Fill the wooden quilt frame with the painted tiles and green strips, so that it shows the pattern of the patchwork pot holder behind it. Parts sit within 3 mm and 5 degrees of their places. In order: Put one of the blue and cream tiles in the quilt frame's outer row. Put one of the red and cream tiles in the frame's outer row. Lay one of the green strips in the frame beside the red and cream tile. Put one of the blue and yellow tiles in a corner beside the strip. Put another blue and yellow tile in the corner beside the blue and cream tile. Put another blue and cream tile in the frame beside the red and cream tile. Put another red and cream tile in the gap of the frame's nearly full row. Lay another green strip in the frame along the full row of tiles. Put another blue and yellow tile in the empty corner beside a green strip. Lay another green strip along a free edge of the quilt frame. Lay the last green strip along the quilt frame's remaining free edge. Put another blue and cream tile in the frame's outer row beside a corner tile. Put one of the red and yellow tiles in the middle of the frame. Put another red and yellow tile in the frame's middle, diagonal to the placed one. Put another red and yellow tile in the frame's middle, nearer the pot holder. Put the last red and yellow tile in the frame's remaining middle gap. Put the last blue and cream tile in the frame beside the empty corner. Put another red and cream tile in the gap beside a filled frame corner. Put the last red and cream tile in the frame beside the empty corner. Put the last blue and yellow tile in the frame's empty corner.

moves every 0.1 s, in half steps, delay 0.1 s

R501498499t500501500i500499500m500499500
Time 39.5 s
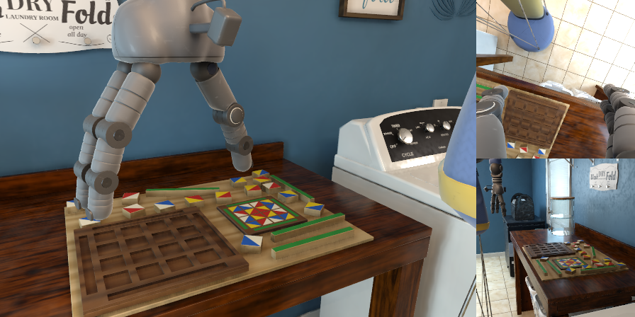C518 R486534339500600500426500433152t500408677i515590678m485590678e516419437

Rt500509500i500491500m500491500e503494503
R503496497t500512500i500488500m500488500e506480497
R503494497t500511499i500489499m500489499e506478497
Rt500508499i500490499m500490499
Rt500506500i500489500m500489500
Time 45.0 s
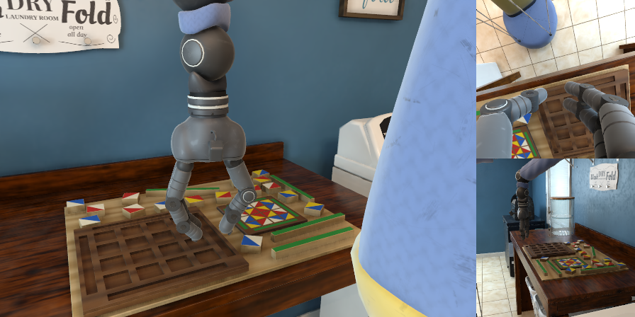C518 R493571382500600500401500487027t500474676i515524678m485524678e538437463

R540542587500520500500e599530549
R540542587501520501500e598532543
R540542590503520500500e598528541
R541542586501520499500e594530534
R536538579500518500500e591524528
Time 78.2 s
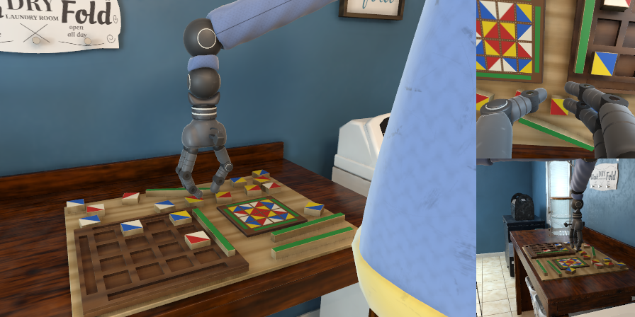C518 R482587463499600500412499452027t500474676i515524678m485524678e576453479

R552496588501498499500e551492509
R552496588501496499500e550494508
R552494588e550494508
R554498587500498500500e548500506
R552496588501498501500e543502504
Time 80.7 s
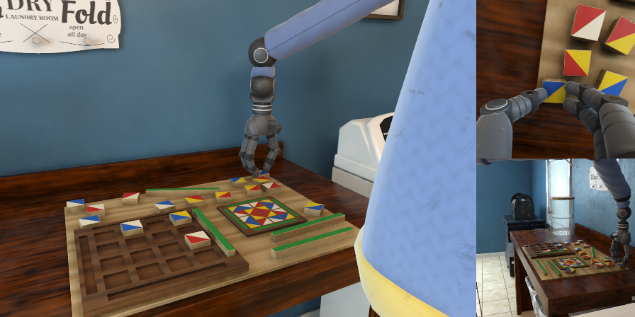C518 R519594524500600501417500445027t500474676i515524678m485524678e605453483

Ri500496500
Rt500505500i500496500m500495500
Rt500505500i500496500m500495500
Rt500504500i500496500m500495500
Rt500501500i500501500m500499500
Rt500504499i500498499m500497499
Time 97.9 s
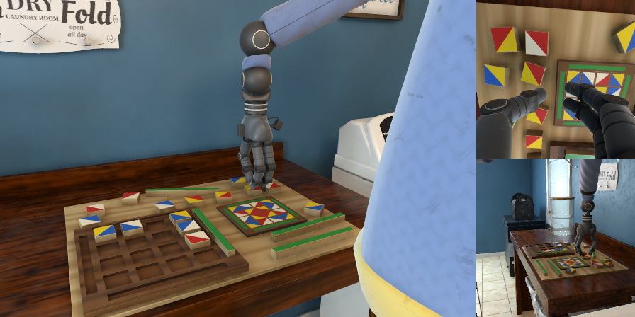C518 R514586479500600500546500411028t500474676i515524678m485524678e605445482

R556504572e550506499
R547504562501502501500e537508498
R532504542e525514499
R520502526e521520500
R509500511e513518501
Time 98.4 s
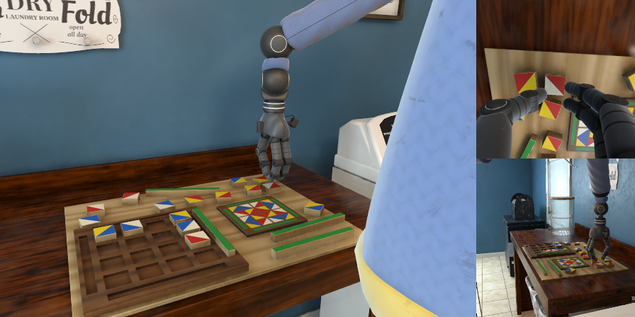C518 R526588495499600500545500411028t500474676i515524678m485524678e618445482

hold
hold
hold
hold
hold
R499510489
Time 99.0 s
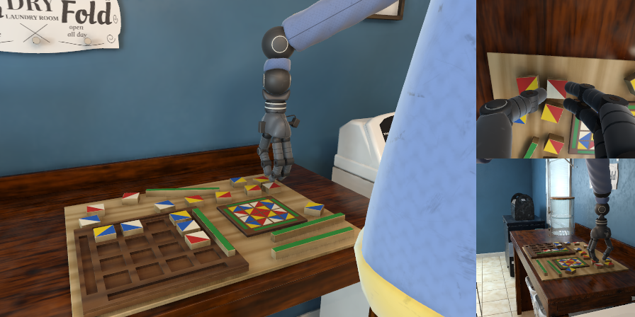C518 R527589496499600500545500411028t500474676i515524678m485524678e620447482

R499524483500498497500
R499528486
R500520494
R501510499
hold
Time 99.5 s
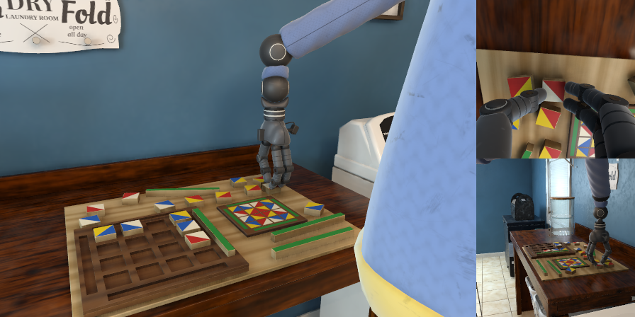C518 R526594494501600500546500411028t500474676i515524678m485524678e617450482

Rt500500501
Rt500503500i500496500m500495500
Rt500504500
Rt500504500i500496500
Rt500504500i500496500m500495500
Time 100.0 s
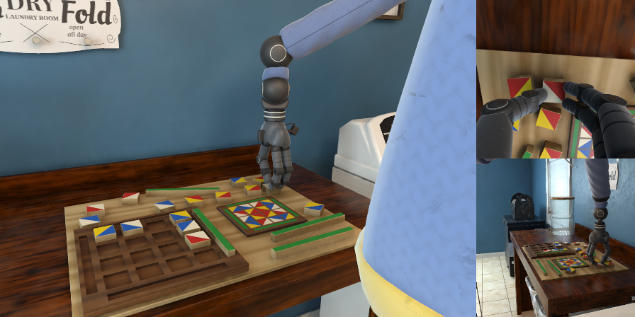C518 R526594494500600500546500411023t500476676i515522678m485521678e617450482

Rt500504500i500496500m500495500
Rt500499500i500501500m500495500
Rt500502499i500499499m500498499
Rt500505498i500497499m500496498
Rt500508497i500495498m500495497
Rm500494498
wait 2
R501490496
R501478496
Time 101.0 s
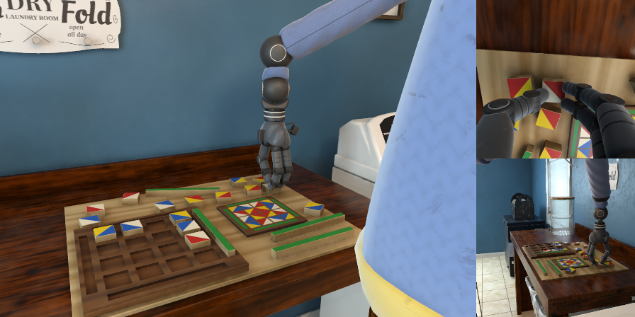C518 R526594494500600500546500411019t500478676i515520678m485519678e617450483

R500460497
R497450494
R485452484
R472462472e476482500
R453478454e458492502
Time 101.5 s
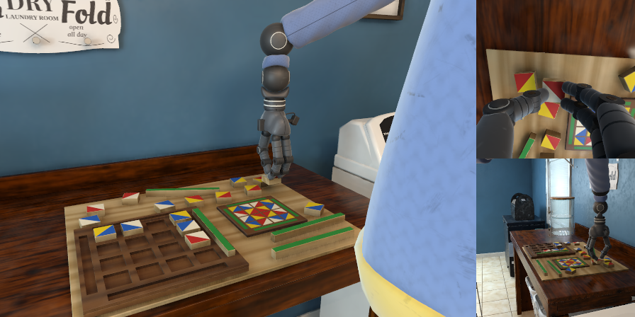C518 R526586494500600500546500411019t500478676i515520678m485519678e619446482

R435488441e441498503
R426496430e428504502
R423498427e422504499
R423498424
R423496424
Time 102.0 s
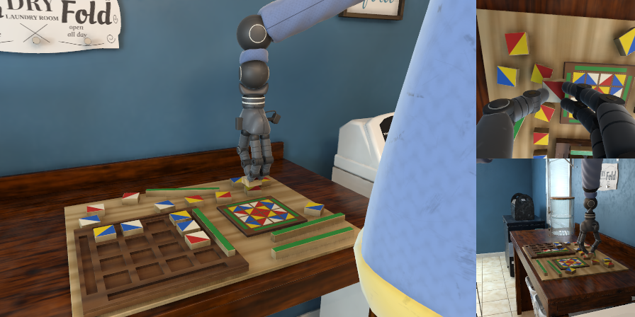C518 R509583479501600500546500411019t500478676i515520678m485519678e603445482

R423496424
R421496426e413508489
R420496424e413504486
R420496424
R423498424
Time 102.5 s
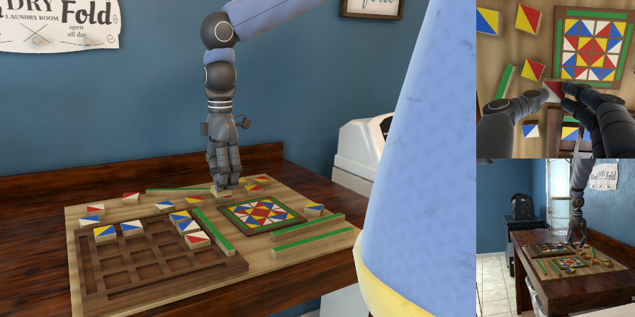C518 R489583460501600500546500411019t500478676i515520678m485519678e581446480

R423498424
R421498426e411512473
R423496427e415508471
R427498428e419510470
R436504436
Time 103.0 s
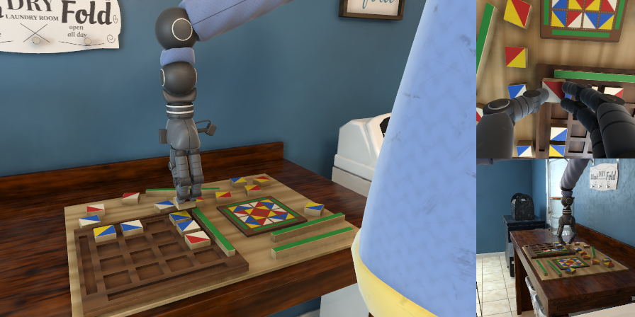C518 R468583442501600500546500411019t500478676i515520678m485519678e558448474

R450510451
R467518465
R484518482
R495514493
hold
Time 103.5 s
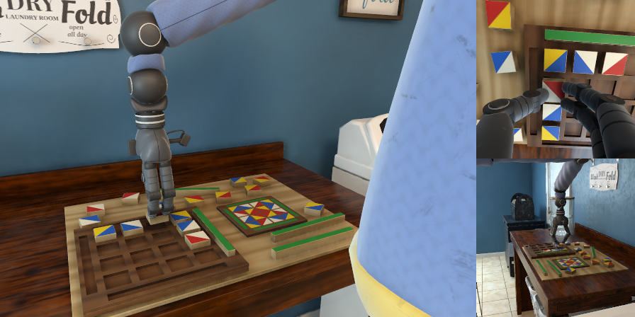C518 R456586431501600500546500411019t500478676i515520678m485519678e545452468

hold
hold
hold
R498502496
R497508497
R499510499
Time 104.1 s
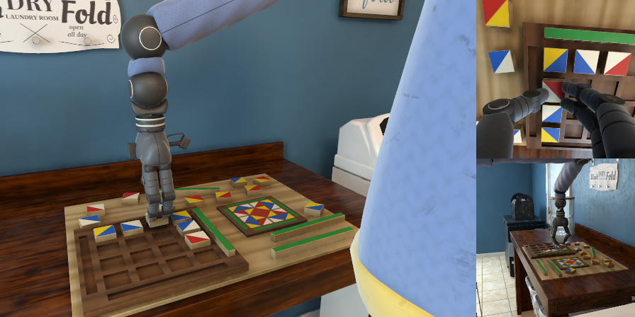C518 R456588431500600500546500411019t500478676i515520678m485519678e545453468

R499508499
R500508497
R501508496
hold
hold
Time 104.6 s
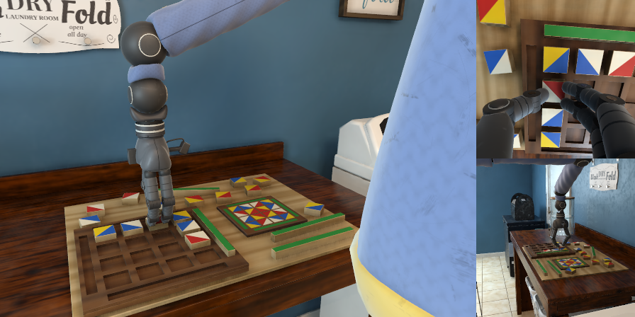C518 R456591431500600500546500411019t500478676i515520678m485519678e544455468

hold
hold
R500496497t500505498i500497499m500497498
Rt500500499i500502500m500502500
R500494497t500496500i500505500m500505500
R500488497t500495501i500505501m500505501
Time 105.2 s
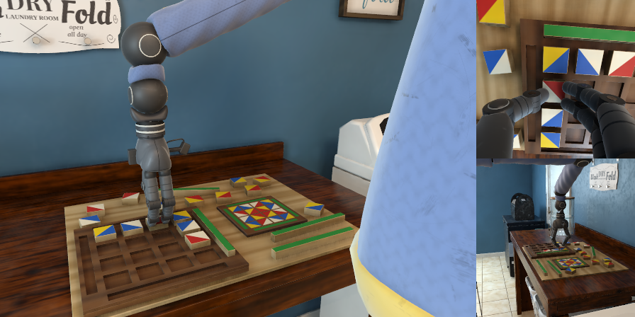C518 R456591431500600500546500411020t500478676i515520677m485520678e544455468

R500482500t500496501m500504500
R503478511500504500500i500502500
R506478527500506500500t500504500i500495500m500495500
R509484549500510500500t500511500i500489500m500489500e525492512
R513492569500514500500t500503499i500497499m500498499e530492514
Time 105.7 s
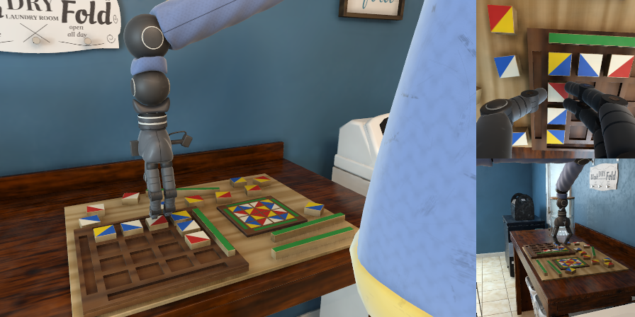C518 R457587435500600500543500410024t500476677i515522678m485522678e547453469

R517498588500518500500t500502500i500497500m500497500
R520498597500520500500t500501500i500499500m500499500
R520498600500520500500t500505499i500496499m500496499
R520498602503522500500t500502500i500497500m500497500
R520500600503522500500i500499500m500499500
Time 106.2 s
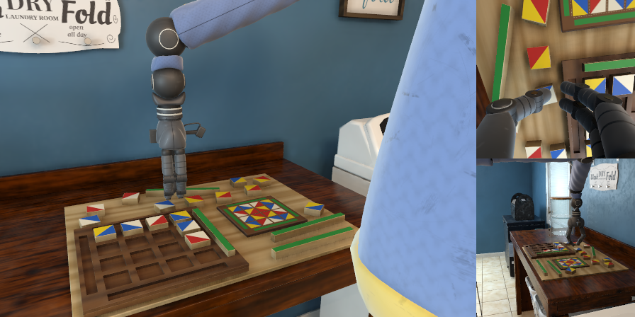C518 R462587459500600499528499404011t500482676i515516678m485516677e557452473

R519500598501520501500t500503499i500498499m500498499
R517502591500518500500t500499500i500499500m500500501e519508509
R515504579501516499500t500502500i500498500m500498500e507508504
R510504555503512500500t500504499i500496499m500496499e503506503
R507502531t500501501i500499501m500499500
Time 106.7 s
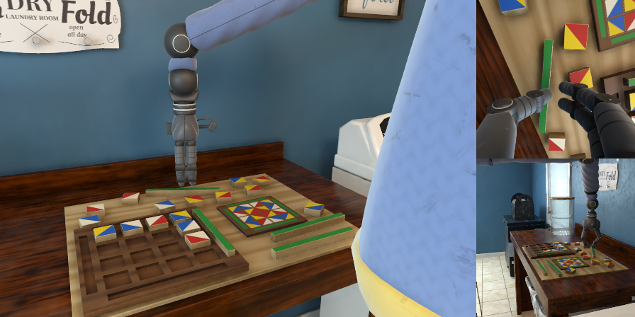C518 R466588482500600499513499401009t500483676i515514678m485515678e563454476

R502496513501504501500t500500501i500499500m500499500
Rt500502499i500498499m500497499
Rt500500501i500501500m500500501
Rt500500501m500501501
R500500497t500499501
R500510497
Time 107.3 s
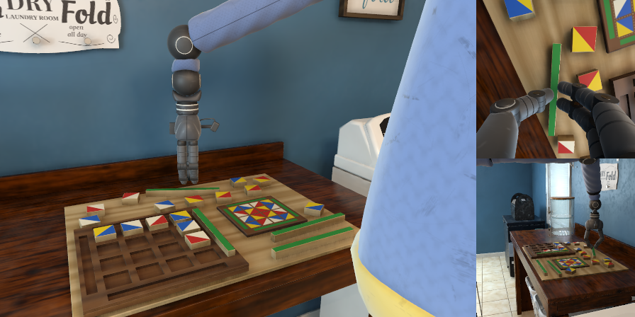C518 R467588486500600500509500400005t500485677i515513677m485513678e564454476

R500522497501498499500
R500526497
R500520497
R500510497
hold
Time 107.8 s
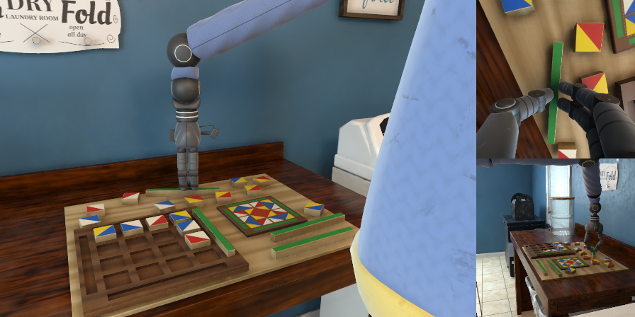C518 R467593487501600500510500400006t500485677i515513678m485513678e563457476

hold
Rt500505500i500496501m500495500
hold
Rt500506500i500495500m500494500
Rt500502499i500498499m500498499
Rt500505498i500495498m500495498
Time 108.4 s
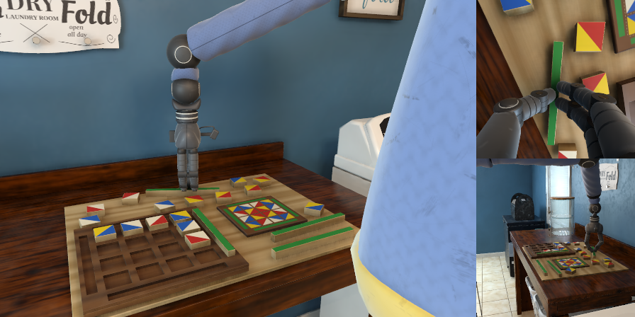C518 R467594487500600500510500400000t500489677i515510679m485509679e563458476

Rt500507497i500494498m500494498
Rt500507497i500494498m500494498
Rm500493498
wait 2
R501490499
R501478499
R500460497
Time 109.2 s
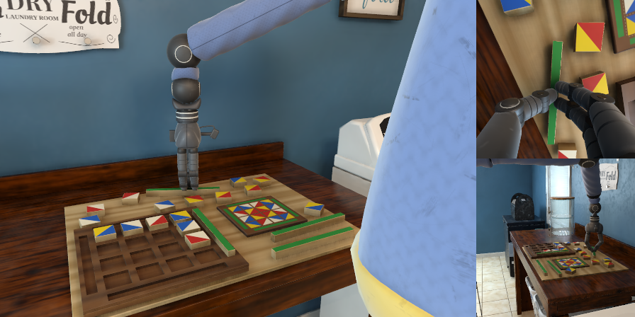C518 R467593487500600500510500400000t500491676i515508678m485508679e563457476

R498450490
R493452478500496500500
R487460461500492500500
R477478439500486500500
R469490418500480500500e467492489
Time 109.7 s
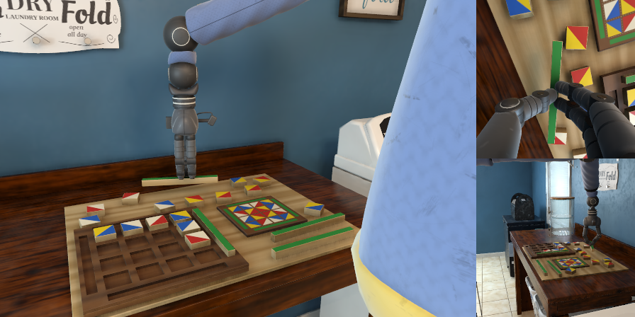C518 R465583481500600500513500401000t500491676i515508678m485508679e564452476

R464496405500478500500e455492484
R464496400500476500500
R464496397500476500500
R465498398500476500500
R464498405500478500500
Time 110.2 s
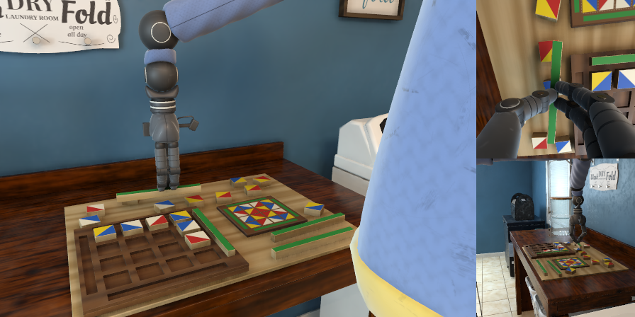C518 R457583460500600501532501405000t500491676i515508678m485508679e554450472

R469504415499480501500
R477510433499484501500
R486518453500490500500e471510487
R493518475500494500500
R495514490
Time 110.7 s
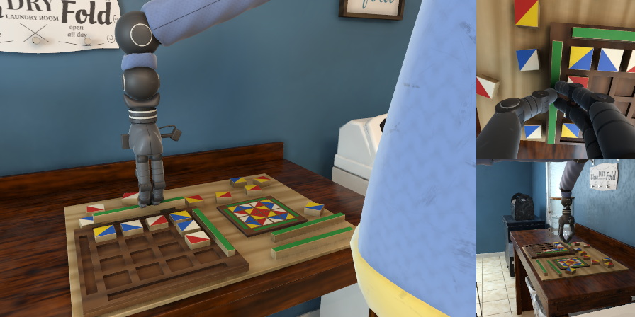C518 R450585441499600501546501411000t500491676i515508678m485508679e543451467

R500508497
hold
R500496497
hold
hold
R500500497497502500500
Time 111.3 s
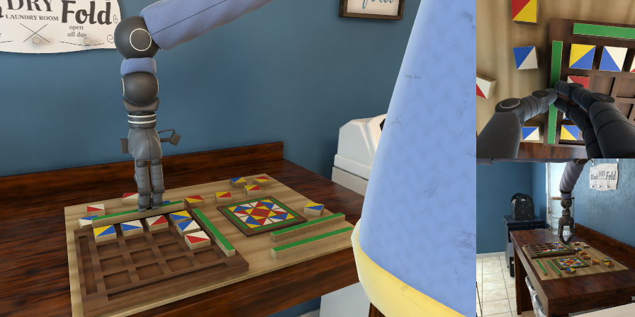C518 R449588440499600500547501412000t500491676i515508678m485508679e542452467

R501504499497504500500
R501506499
R501506496
R501506496
R500506497
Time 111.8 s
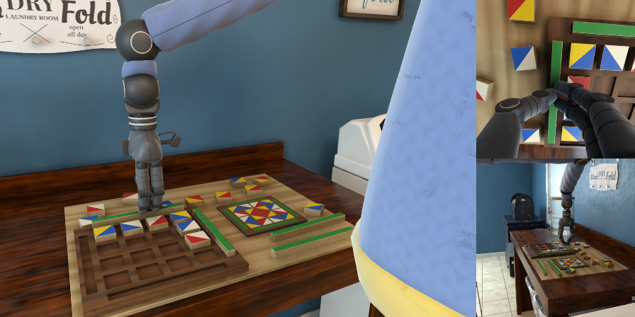C518 R449589440499600499546499411000t500491676i515508678m485508679e543454467

R500506497
R500506497
hold
hold
Rm500494497
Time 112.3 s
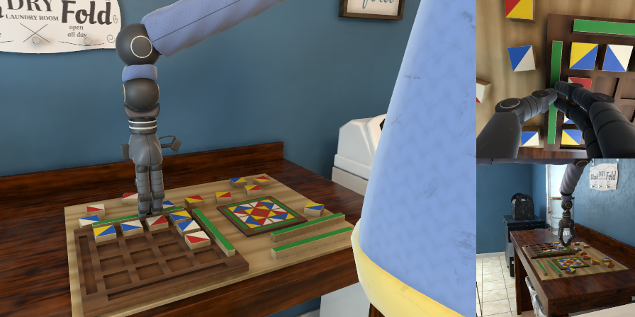C518 R449591440499600499546500411000t500491676i515508678m485508679e542455467

R500496497t500503498i500498498m500498498
Rt500496500i500504500m500504499
R500494497t500491500i500508500m500509499
R500488497t500491501i500509501m500509501
R501482499t500496501i500504501m500504501
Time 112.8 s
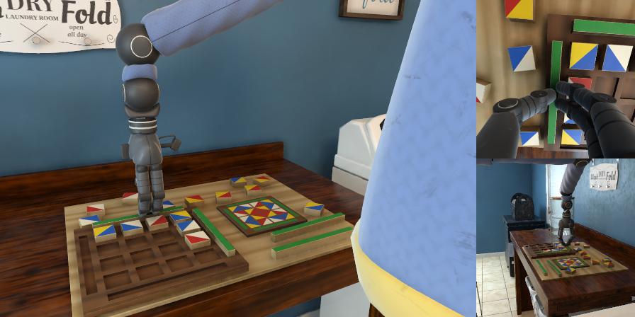C518 R449591440499600499546500411000t500489676i515509677m485509677e542455467

R509478508t500491500i500509500m500509500
R519478520i500508500m500508500
R537484542500502500500t500493500i500507500m500507500
R550492561500504500500
R562498578500506500500e565492529
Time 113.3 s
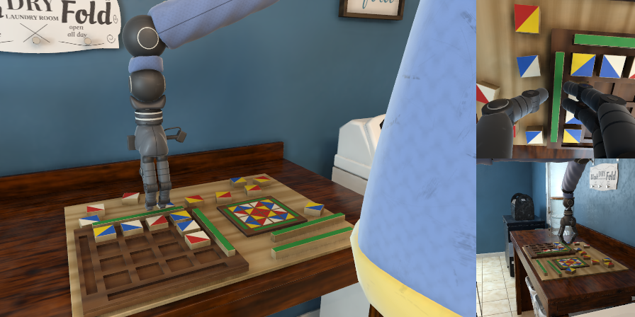C518 R453586445499600499545500411025t500475677i515523678m485523678e548452470

R566498585
R569496587501504499500
R571498586501506499500
R571496589
R572498587500504500500e566496517
